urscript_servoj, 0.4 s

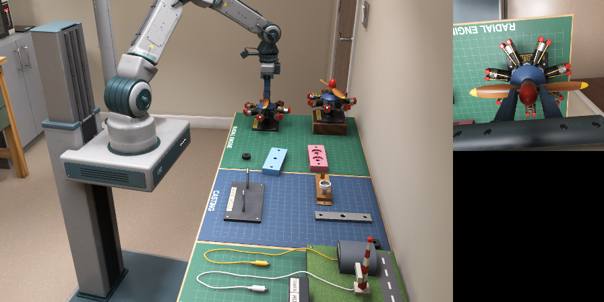R joints -75 39 -35 93 26 56 23, 402 427 936, 0 0 -100, -15 99 0, 36. Torso joints 500. Base. Camera 692 -1147 1530, -24 85 -47, 96 27 -1
servoj([-1.3164, 0.6838, -0.6151, 1.6221, 0.4572, 0.9838, 0.4007])
rq_move(172)
set_torso([0.500])
set_base([0.000, 0.000, 0.0000])

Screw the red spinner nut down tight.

servoj([-1.1785, 0.6324, -0.4030, 1.6184, 0.2896, 0.9517, -0.3831])
set_torso([0.499])
set_base([0.000, 0.000, -0.0002])
